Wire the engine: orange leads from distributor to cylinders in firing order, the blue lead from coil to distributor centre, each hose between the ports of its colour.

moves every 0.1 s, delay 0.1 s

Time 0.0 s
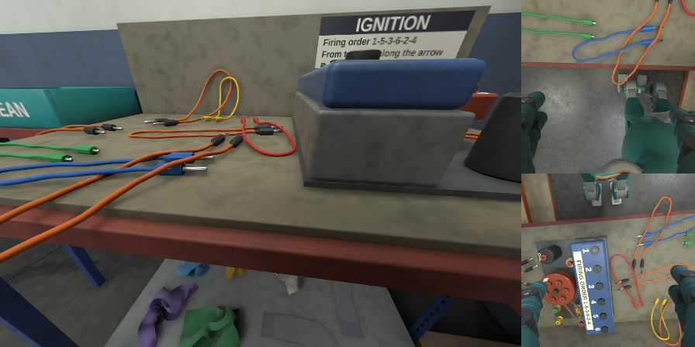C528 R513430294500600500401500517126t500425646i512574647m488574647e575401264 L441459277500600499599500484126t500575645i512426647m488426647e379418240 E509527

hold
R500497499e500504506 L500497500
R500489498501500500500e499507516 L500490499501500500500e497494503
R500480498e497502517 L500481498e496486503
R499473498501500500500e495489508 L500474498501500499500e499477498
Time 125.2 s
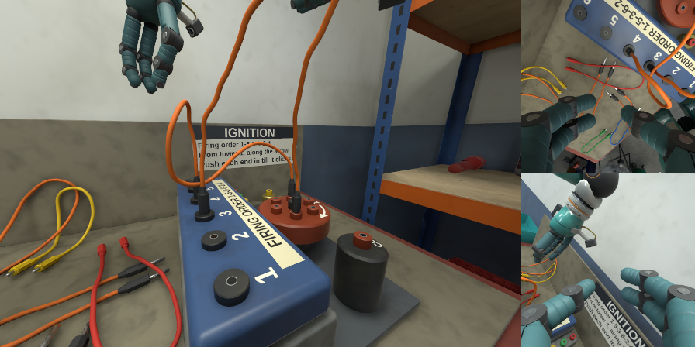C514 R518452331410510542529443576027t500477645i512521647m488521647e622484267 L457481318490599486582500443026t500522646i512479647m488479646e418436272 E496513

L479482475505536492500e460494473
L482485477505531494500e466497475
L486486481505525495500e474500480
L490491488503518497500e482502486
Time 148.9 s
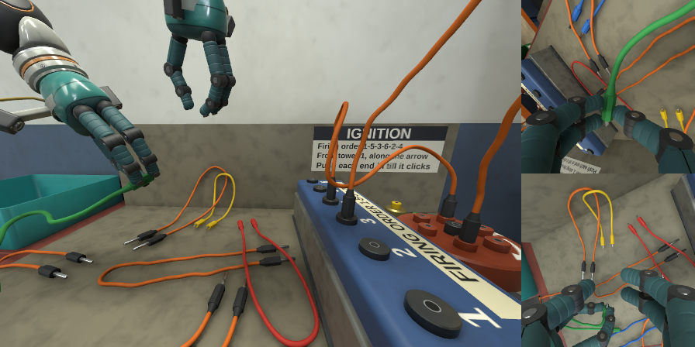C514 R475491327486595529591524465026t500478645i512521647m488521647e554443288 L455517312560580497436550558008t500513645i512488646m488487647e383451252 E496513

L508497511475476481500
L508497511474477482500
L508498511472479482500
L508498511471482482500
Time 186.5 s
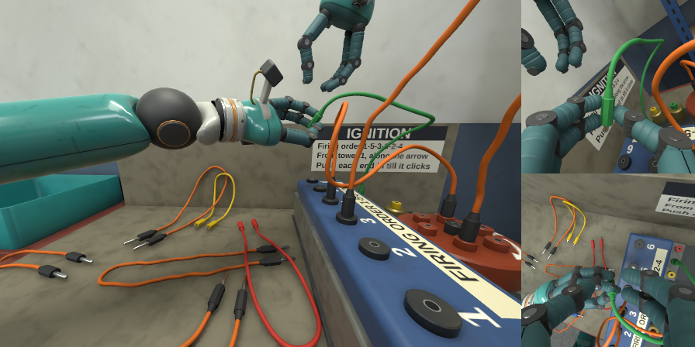C514 R529478340472594517595525521027t500478645i512522646m488521647e596447281 L523499335587499549538564434008t500513645i512487646m488487647e408510269 E496513

hold
L500499500
L500498500
hold
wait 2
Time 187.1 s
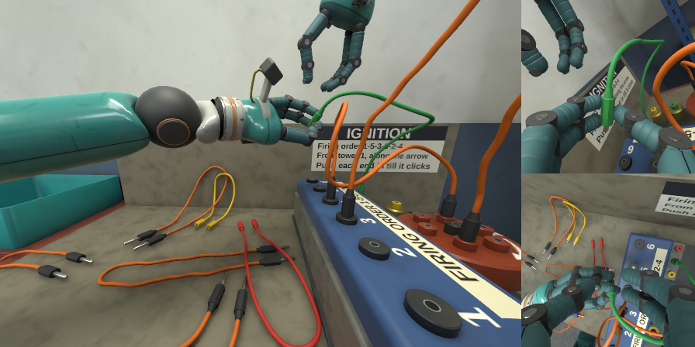C514 R529478340472594517595525521027t500478645i512522646m488521647e596447281 L523499335587499549538564434008t500513645i512487646m488487647e408509269 E496513

R500506496
R500513491499499500500
R500520486499498501500
R499524484499498502500
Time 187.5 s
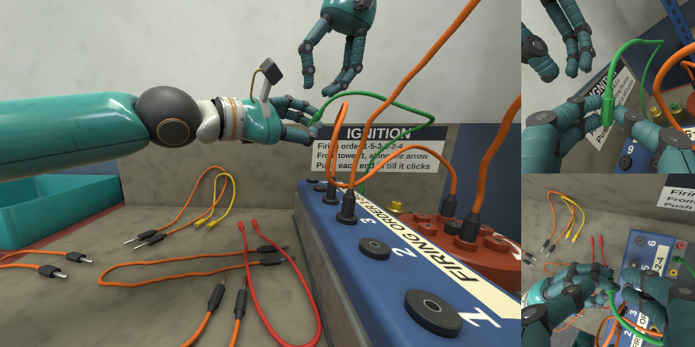C514 R529482337471595516594525522027t500478645i512522646m488521647e598448280 L523499335587499549538564434008t500513645i512487646m488487647e408509269 E496513

R499524486499498501500
R498521491
R496517496
R496513500
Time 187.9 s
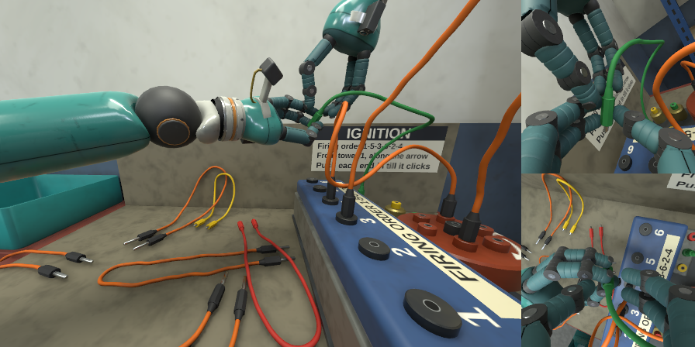C514 R528492332470594514594526524027t500478645i512522646m488521647e603452279 L523499335587499549538564434008t500513645i512487646m488487647e408509269 E496513

R498507502
hold
R500500500500500501500 L500500500
hold
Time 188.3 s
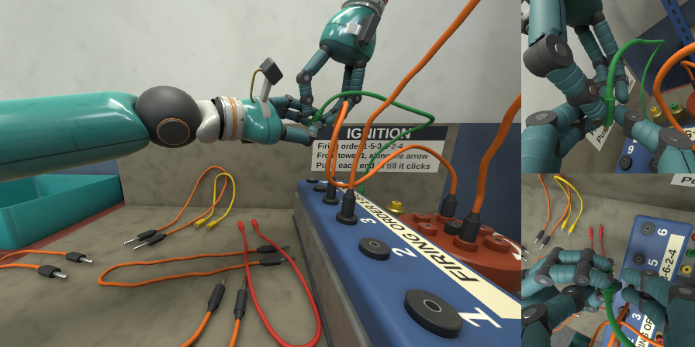C514 R527494333469594514593527524027t500478645i512522646m488521647e603454279 L523499335587499549538564434008t500513645i512487646m488487647e408509269 E496513

hold
R500499500t500503500i500497500m500496500
R500499501t500504500i500496500m500495500
Rt500504500i500496500m500495500
Rt500504500i500496500m500495500
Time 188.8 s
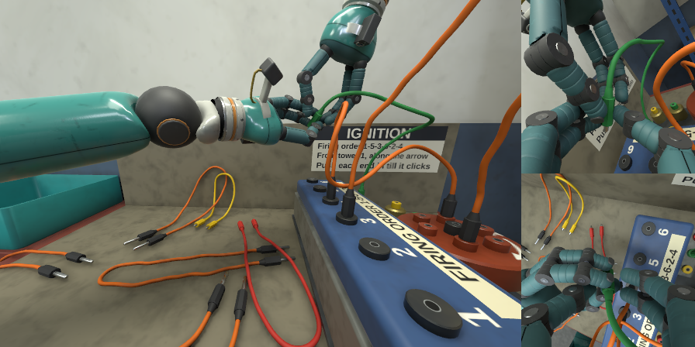C514 R527494333469594514593527524023t500480645i512520646m488519647e603454279 L523499335587499549538564434008t500513645i512487646m488487647e408509269 E496513

Rt500504500i500496500m500495500
Rt500505500i500496500m500494500
Rt500505500i500496500m500493499
Rt500506500i500496500m500492499
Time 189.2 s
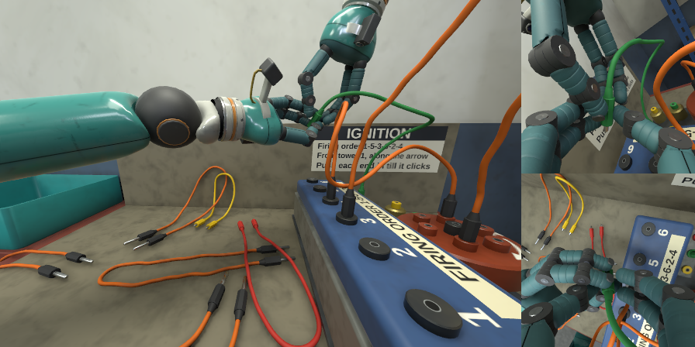C514 R527494333469594514593527524016t500483646i512516646m488517648e603454279 L523499335587500549538564434008t500513645i512487646m488487647e408509269 E496513

Rt500506499i500496500m500491498
Rt500507499i500496500
Rt500508499i500495500m500490498
Rt500503499i500495500
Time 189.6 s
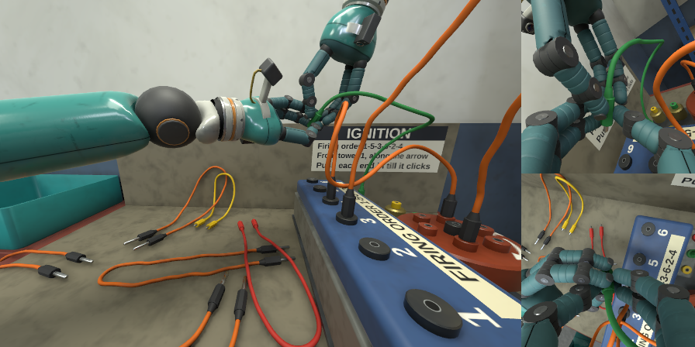C514 R527494333469594514593527524012t500485647i512513647m488516649e603454279 L523499335587500549538564434008t500512645i512487647m488487647e408509269 E496513

Ri500494500m500490498
Ri500493499m500488497
R499500500t500508497i500495498m500491496
Rt500504498i500493498m500490497
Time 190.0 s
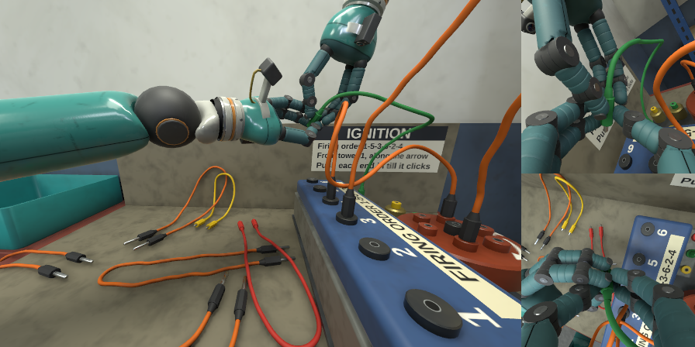C514 R528494333469594514593527524011t500484647i512510648m488514649e603454279 L523499335587500549538564434008t500512645i512487647m488487647e408509269 E496513

Rt500511495i500491496m500487495 Lt500491497i500511495
Rt500520491i500484493m500480492
Rt500528485i500478489m500473487
Rt500527485i500478489 L501500500
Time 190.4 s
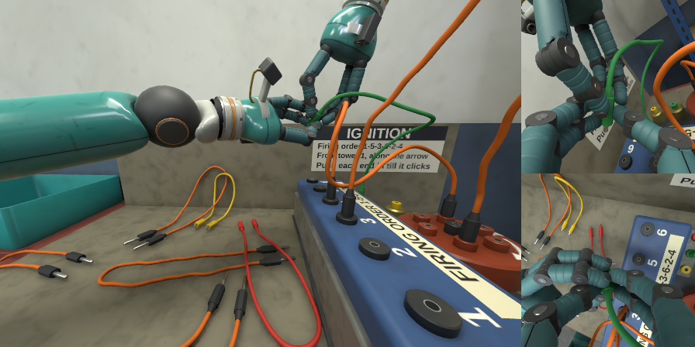C514 R528494333470594514593527524007t500487646i512508647m488514649e603454279 L522499335587500549538564434009t500512645i512486647m488487647e408509269 E496513

Rt500524486
Rt500523487 Lt500492497
hold
hold
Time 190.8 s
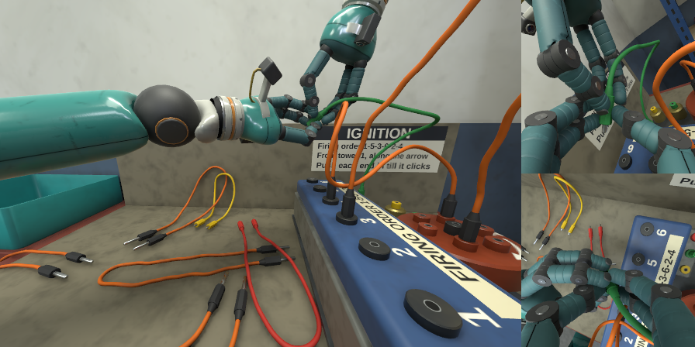C514 R528494333470594514594526524003t500490644i512508647m488513649e603454279 L523499335587500549538565434009t500511645i512485647m488486647e408508269 E496513

Lt500495498i500509496m500506498
Lt500499500i500502499m500502500
Lt500501500i500499500m500499500
Lt500503501i500498500m500498500
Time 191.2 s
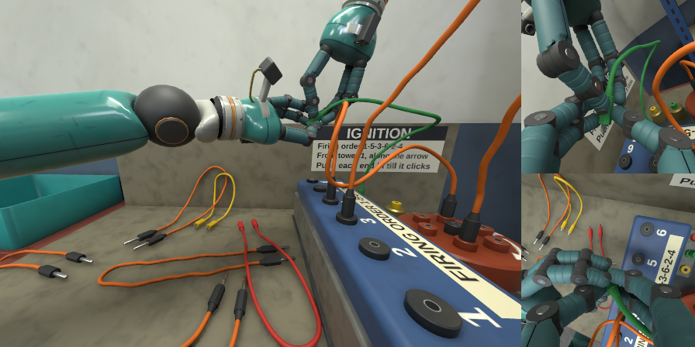C514 R528494333470594514594526524001t500491644i512506647m488513649e603454280 L523499335587500549538565434010t500511644i512483648m488485647e408508269 E496513

Lt500505500i500498499m500497499
Lt500508501i500497499m500495499
Rt500520489 Lt500511501i500496498m500495499
Lt500512502m500496500
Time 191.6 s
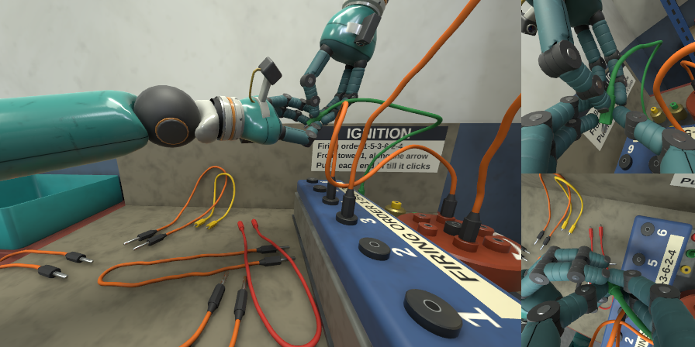C514 R528494333470594514593527524000t500492643i512506647m488513649e603454279 L522499335587500549538564434016t500514643i512479648m488482647e408509269 E496513

Lt500513502m500498500
Lt500512503i500501500
Lt500511503
Lt500510503
L500502498t500510503
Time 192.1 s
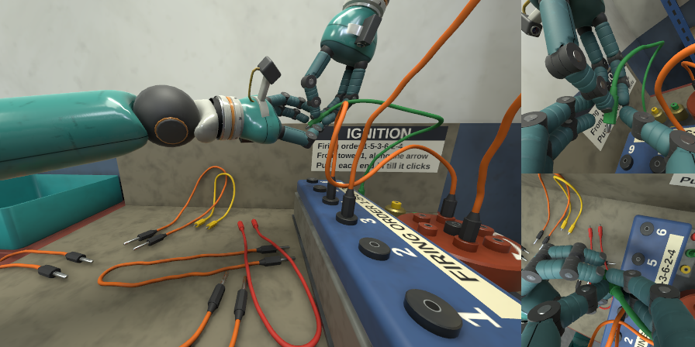C514 R528494333470594514594527523000t500493643i512506647m488513649e603454279 L522499335587499549538564434025t500521644i512478647m488479646e408509269 E496513

L490501495t500498500i500501500
L482501491t500494499
L479501489t500493499i500502499
L482500490i500503499
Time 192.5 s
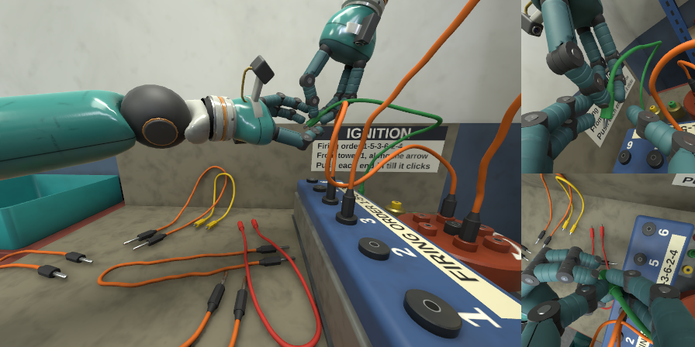C514 R527494333469594514593527524000t500493643i512506647m488512648e603454279 L519499333587499549538564434032t500527646i512477647m488479646e404509267 E496513

L490500494i500501499
L497500498
Li500500501
Li500500501
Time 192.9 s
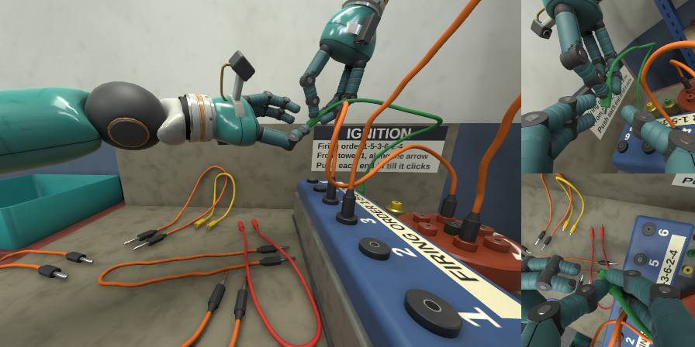C514 R527494333469594514593527524000t500493643i512506647m488512648e603454279 L514499330587499549538564434026t500523646i512479646m488479646e399509264 E496513

R502499500 L498500500t500498499
R509497500 L493501498498500501500t500499500i500501500m500501500
R520495501499501500500e510496492 L489503497493500503500t500499500
R532493501497507500500e516494487 L486506499484500505500
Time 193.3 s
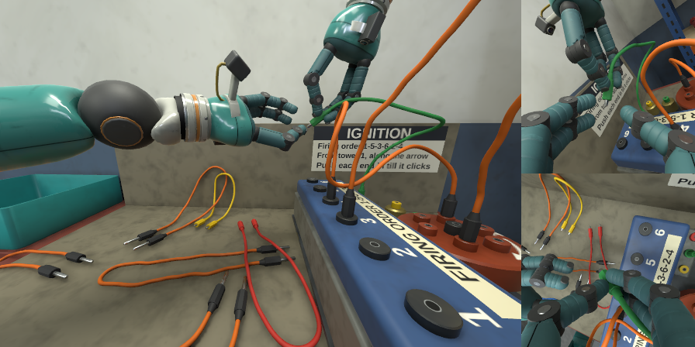C514 R530493333469594514593527523000t500493643i512506647m488512648e604454279 L512500329587502549538563432025t500522645i512479647m488479646e398508264 E496513

R539492502495514500500e517494485 L485509502477500507500
R537495501492521499500 L484511504473498509500
R532497501491526499500 L483511505473496510500
R530499501489531499500 L481514506470494512500
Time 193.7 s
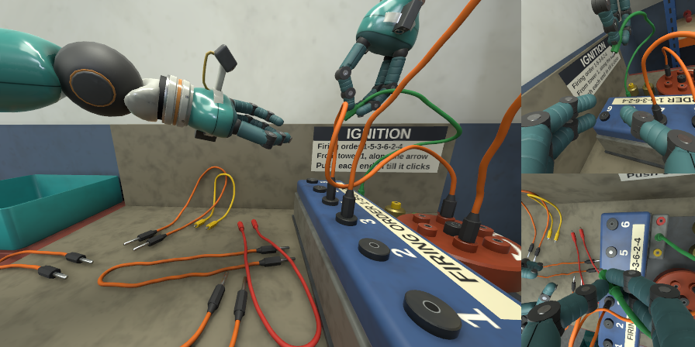C514 R545491333472595513596528498000t500493643i512506647m488512648e610452273 L505503330584526547535540415025t500521646i512480647m488480646e392488266 E496513

R530498500489535499500 L480513508468491513500
R531498500489538499500 L480512507467488514500
R530499500489539499500 L481514506467486514500
R528499500490539498500 L480513508468484515500
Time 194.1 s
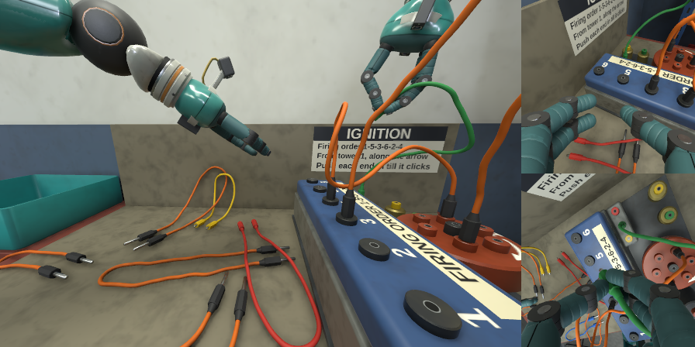C514 R559490334479597510581523446000t500493643i512506647m488512648e614450270 L496510333570560538544506411024t500521646i512480647m488480646e394468268 E496513

R527499500491539498500 L480514509470482517500
R527500500491539497500e503493493 L480514509472480518500
R528500500492539497500 L481515509474479519500
R527499500493539497500 L480517509477478520500
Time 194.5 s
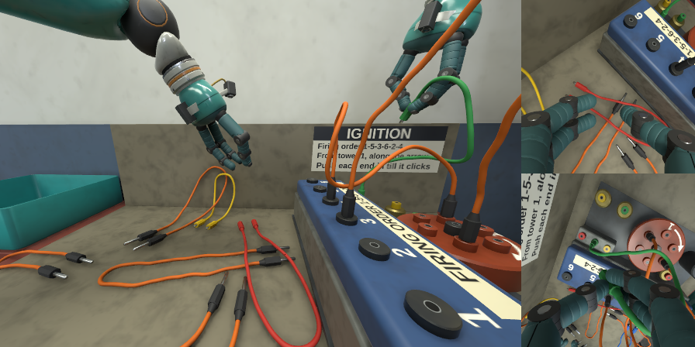C514 R571490333487599506537511408000t500493643i512506647m488512648e615448267 L487516337545587521569482430024t500521646i512480647m488480646e404461274 E496513

R527500500494539497500 L479518510479477521500e543491516
R526500500495540496500 L478521511481476523500
R527500500495540496500 L477525511483476524500
R524499500496536496500 L477530510488480519500
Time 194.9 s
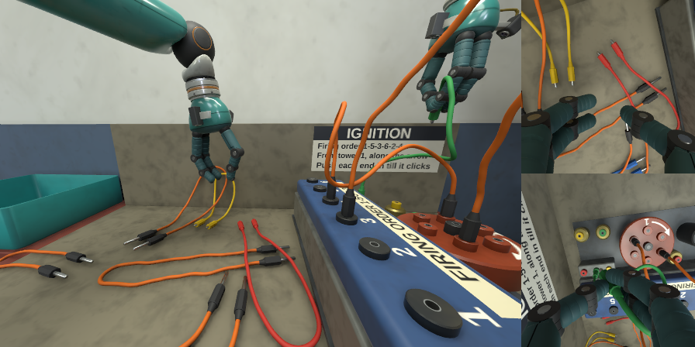C514 R583490333495600503480502402000t500493643i512506647m488512648e616447265 L477525340512599501592489463024t500521646i512480647m488480646e422458281 E496513

R521499500497531496500 L480534509493488512500
R515499500498524497500 L484530506497495506500
R511500499499517498500 L489522503
R506500499499509499500 L494511502
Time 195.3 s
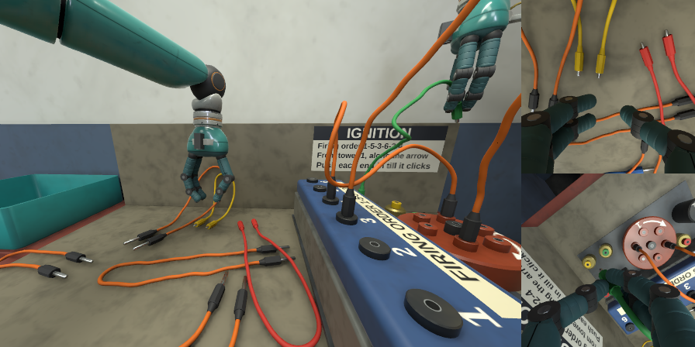C514 R591490333500600500441500419000t500493643i512506647m488512648e617446265 L469537343497600491598501479024t500521646i512480647m488480646e435466284 E496513

L498505501
R500500500500501500500
hold
hold
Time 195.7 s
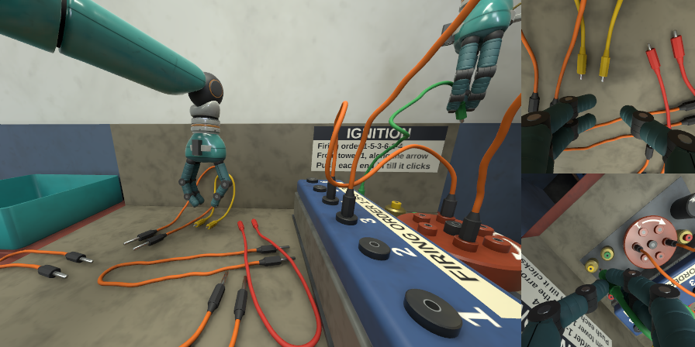C514 R592490333501600500437500423000t500493643i512506647m488512648e617446265 L468540343497600492598501479024t500521646i512480647m488480646e434468284 E496513

hold
hold
hold
hold
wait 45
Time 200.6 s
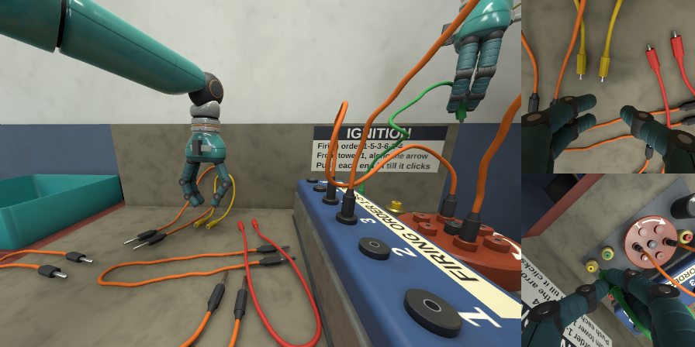C514 R592490333501600500437500423000t500493643i512506647m488512648e617446265 L468540343497600492598501479024t500521646i512480647m488480646e434468284 E496513

hold
hold
hold
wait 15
R499501502499499505500 L500506504502501499500t500497500i500503500m500502500
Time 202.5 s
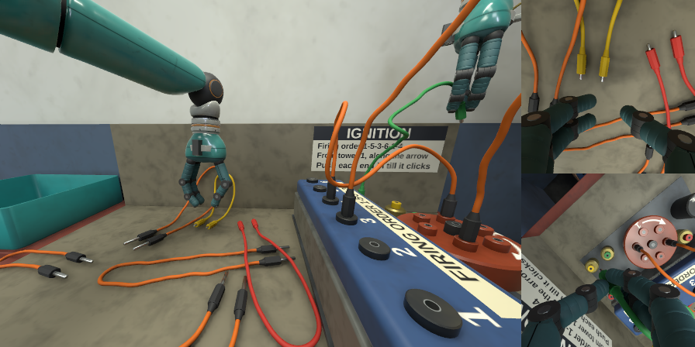C514 R592490333501600500437500423000t500493643i512506647m488512648e617446265 L468540343497600492598501479024t500521646i512480647m488480646e434468284 E496513

R499503505497498511500 L499513509503501498500t500497499i500503499m500501500
R497507508494497518500 L499522513504501498500t500494498i500505498m500504499
R496512511492497524500 L500528516506502498500t500498500i500502500m500501500
R496526512492497527500 L499529512t500496499i500504499m500503499e506516501
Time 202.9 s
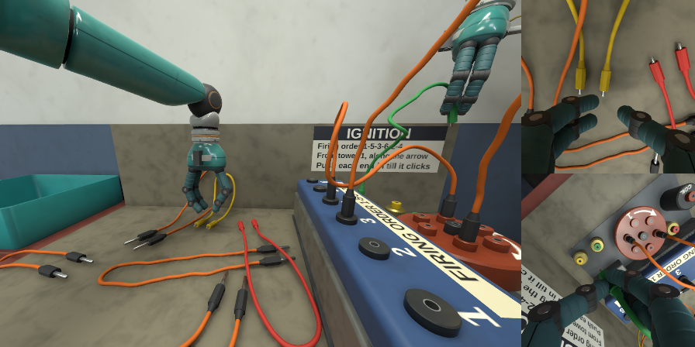C514 R591492335481598493441483421000t500493643i512506647m488512648e616449267 L468546348499600497597500477018t500517644i512483646m488482646e435472285 E496513

R496539511494497525500 L500525506502501499500t500501500i500500501m500500501e506513500
R497546507496498517500 L500520502t500496499i500503499m500504499e504511499
R498547504498499509500 L501514500t500502501i500498501m500500501
R499547501 L503510499
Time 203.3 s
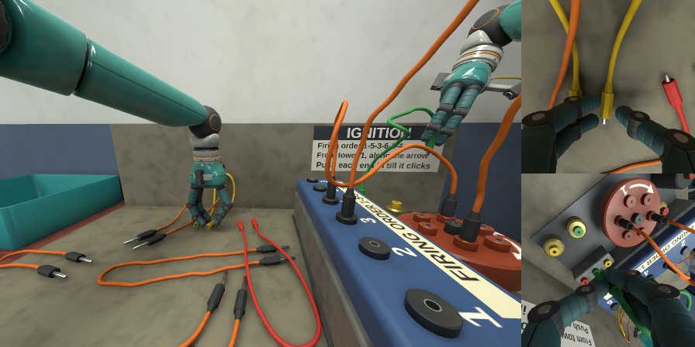C514 R588508339453587484452460422000t500493643i512506647m488512648e613461273 L467556350500600500597500476014t500515644i512485646m488484646e437478285 E496513

R500546500500500501500 L504507499
R500543500 L503503499
R500541500e499514502 L502503499
R500531501e499510502
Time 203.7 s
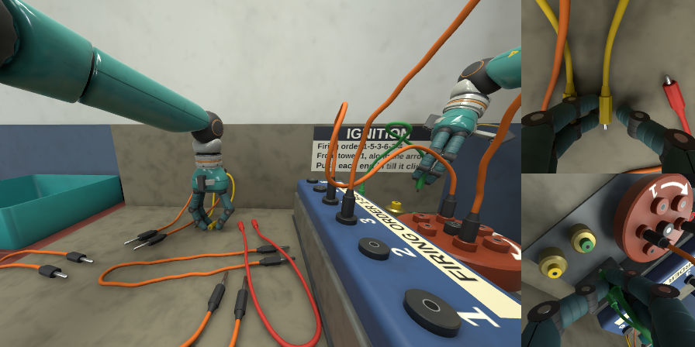C514 R588528339451586484453459422000t500493643i512506647m488512648e614470274 L468558350500600500597500476017t500517645i512483646m488483647e439480285 E496513

R500520501
R500510500 Lt500501501
hold
Lt500502501
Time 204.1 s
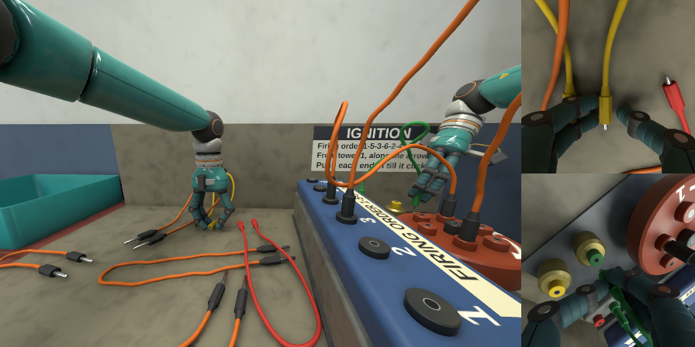C514 R588535339451586484453459422000t500493643i512506647m488512648e614474275 L468558350500600500597500476017t500517645i512483646m488483647e439479285 E496513

hold
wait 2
R503504499498500498500 L500503499t500496500m500505500
R505507498496500497500 L500504498t500495500
R503509499497500498500 Lm500505500
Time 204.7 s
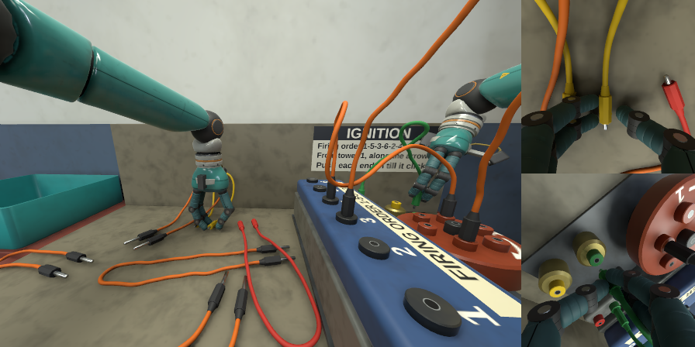C514 R589536339453586483453459422000t500493643i512506647m488512648e614474275 L468558350500600500597500476017t500517645i512483647m488483647e438479285 E496513

R501510500 Lt500495500m500506500
R500510500 L499504499t500497500m500506500
R499510501 Lt500497499i500503499m500503499
R499510501 Lt500493497i500506498m500505497
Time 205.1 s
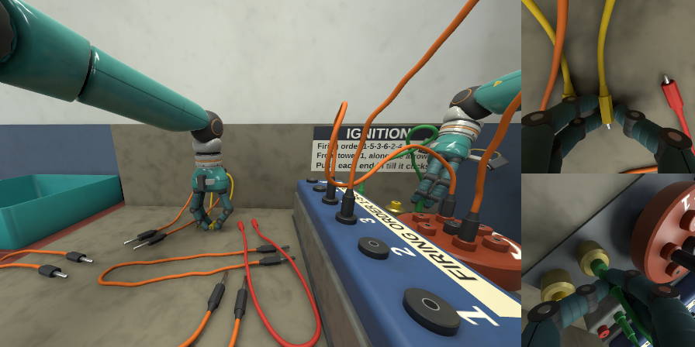C514 R590539339454587481452458423000t500493643i512506647m488512648e612475277 L468558350500600501597500476011t500514646i512482647m488487647e438479285 E496513

R499508501 Lt500489495i500508497m500507496
Lm500508496
Li500507498m500509497
Li500507498
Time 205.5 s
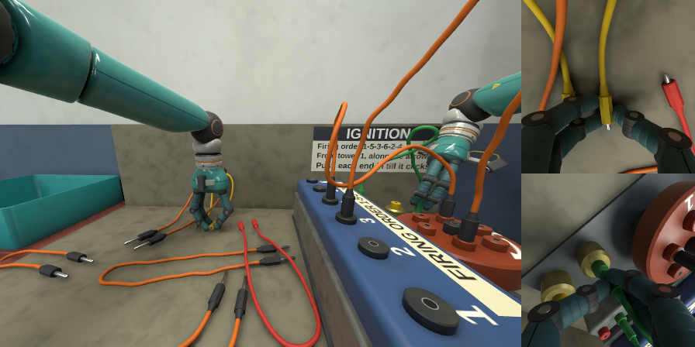C514 R590539339454587481452457423000t500494642i512506647m488512648e612476277 L468558350500600500597500476009t500512645i512484646m488488646e438480285 E496513

R499508501499500498500
R499509500499500497500
R498510500499499497500
R499511501
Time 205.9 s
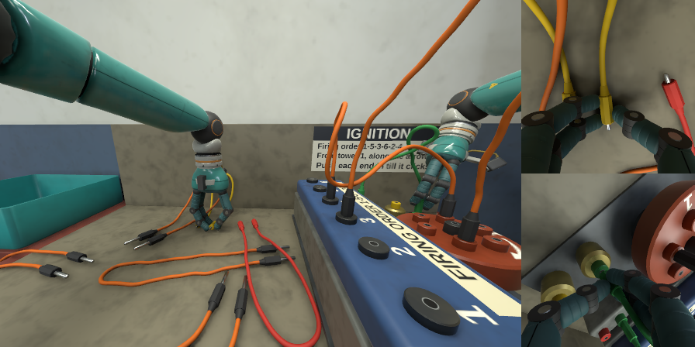C514 R590539339456587480451458424000t500494642i512506647m488512648e611476277 L468558350500600501597500476009t500512645i512484646m488488646e438480285 E496513

R499514501
R499515501
R499515501
hold
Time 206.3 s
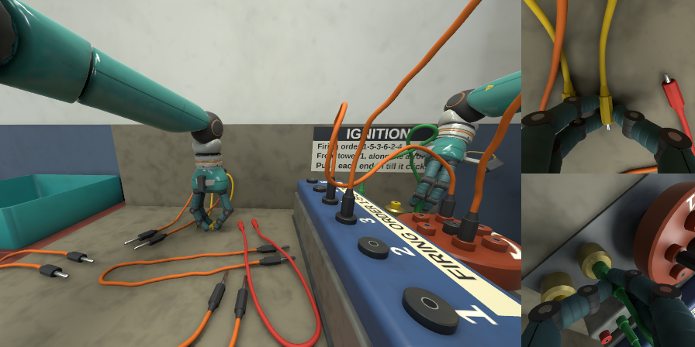C514 R590540339456588480451458424000t500496641i512507647m488513648e611476278 L468558350500600501597500476008t500512645i512484646m488488646e438480286 E496513

hold
R499512500499500499500
R499510500497500498500
R500509500497500498500
R501508500497500498500
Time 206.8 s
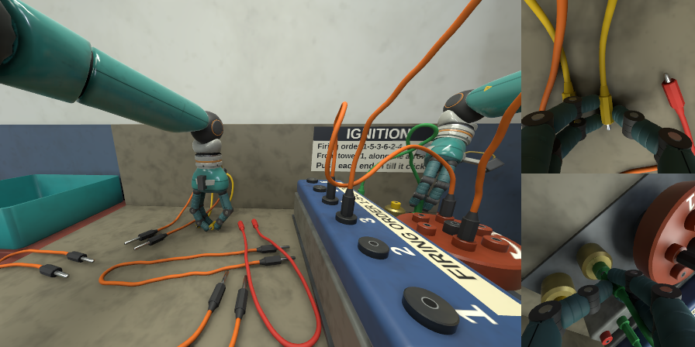C514 R590540339457587478451457425000t500496641i512507647m488513648e609476279 L468558350500600500597500476008t500512645i512484646m488488646e438480286 E496513

R500510500
R500513500
R500517500
R500519500
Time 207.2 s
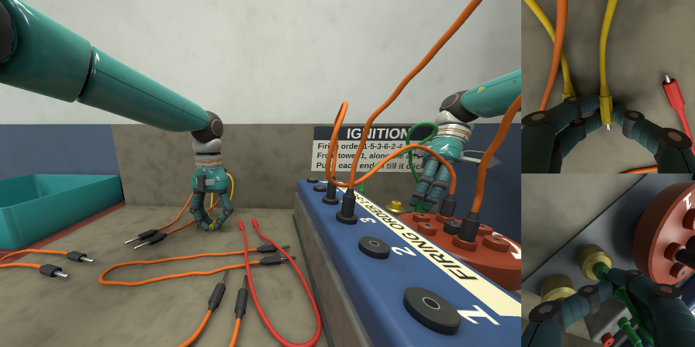C514 R590540339457587476450456425000t500497641i512508647m488513648e608477280 L468558350500600500597500476008t500512645i512484646m488488646e438480285 E496513

R499519500
Rt500514493
hold
hold
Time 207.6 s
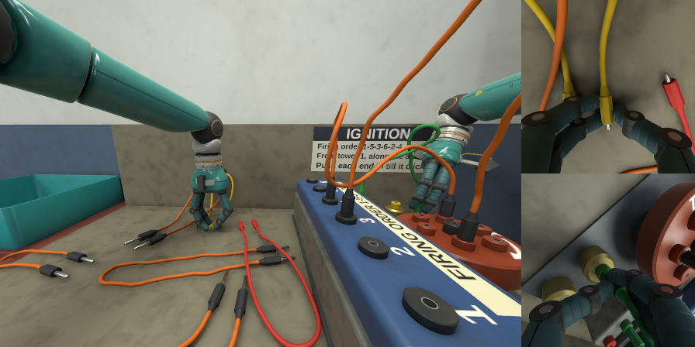C514 R590542340457587476450455426000t500497640i512508647m488513648e607478281 L468558350500600501597500476008t500512645i512484646m488488646e438480286 E496513

R499511500
R499507500
R499503500
R499499499
R499499500
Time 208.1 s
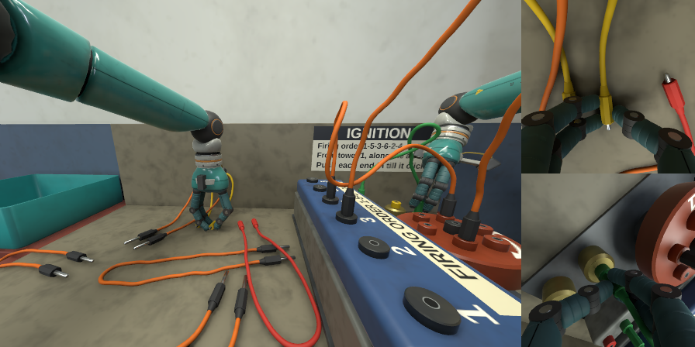C514 R590541339458587476450455426000t500497640i512507647m488513648e607477280 L468558350500600500597500476008t500512645i512484646m488488646e438479285 E496513

hold
R499500500
hold
Rm500475488
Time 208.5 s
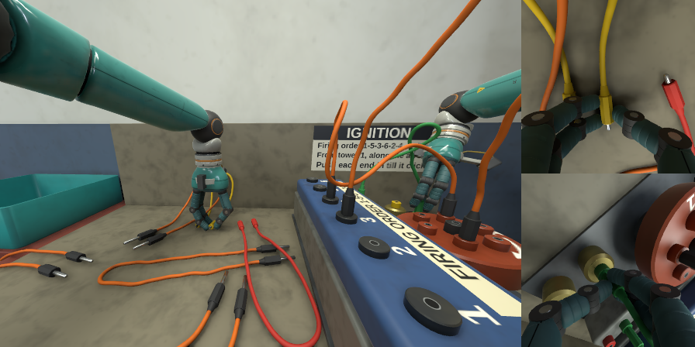C514 R590541339458588476450456426000t500496641i512507647m488512648e608477280 L468558350500600500597500476008t500512645i512484646m488488646e438479285 E496513

Rt500507496i500488492m500483491
Rt500493502i500503497m500498496
Rt500483504i500513499m500508498
Rt500482504i500515500m500510498
Rt500483504i500517502m500511500
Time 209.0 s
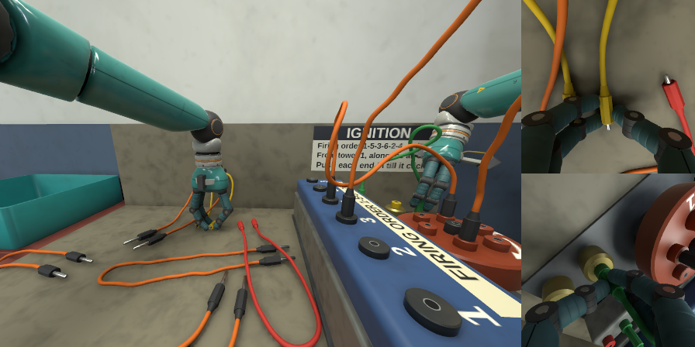C514 R590541339458588476450456425003t500490642i512509645m488513647e608477279 L468558350500600500597500476008t500512645i512484646m488488646e438479285 E496513

Rt500493501m500507500
Rt500499500i500503500m500502500
Ri500499500m500499500
hold
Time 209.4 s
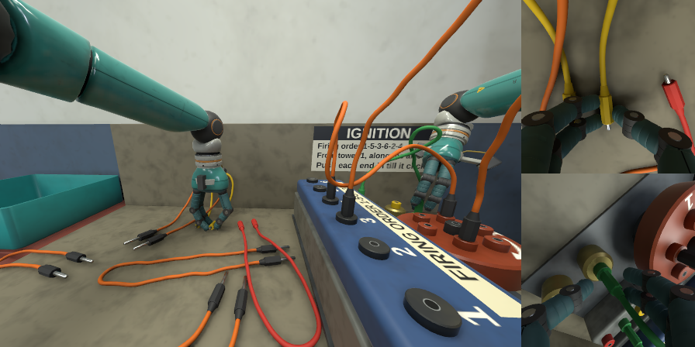C514 R590541339458588476450456426031t500476645i512524647m488523646e608477280 L468558350500600500597500476008t500512645i512484646m488488646e438479285 E496513

R500500500i500498500
R501493500
R502485499500500499500
R504475496502500496500
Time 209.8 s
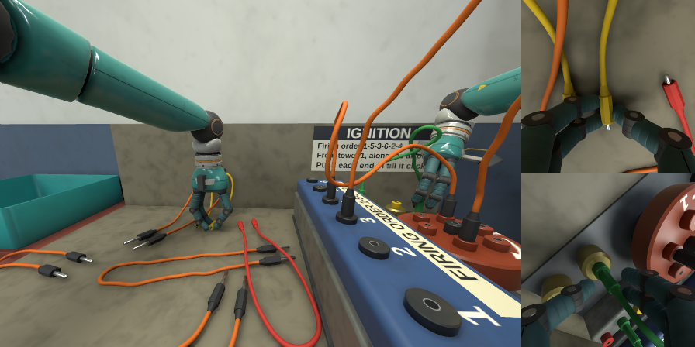C514 R590538339458588476450456426027t500477645i512522647m488522646e608476280 L468558350500600500597500476008t500512645i512484646m488488646e438479285 E496513

R506467494504501492500
R506458494507501488500
R504452496508501485500
R502446499508502484500
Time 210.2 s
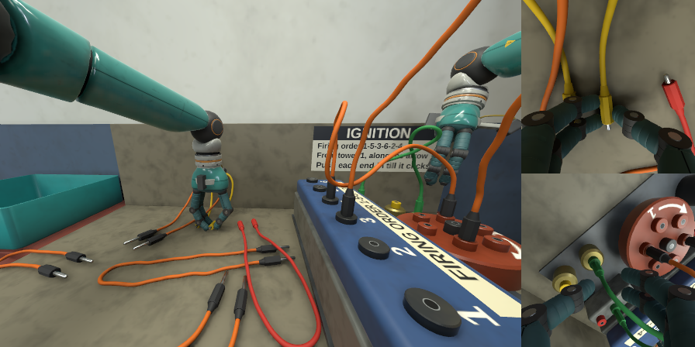C514 R592523337471594484444469423027t500477645i512522647m488522646e615465273 L468558350500600500597500476008t500512645i512484646m488488646e438479285 E496513

R499443501508501485500
R492441504508494488500e492469496
R484444506508486491500
R474456507508475495500
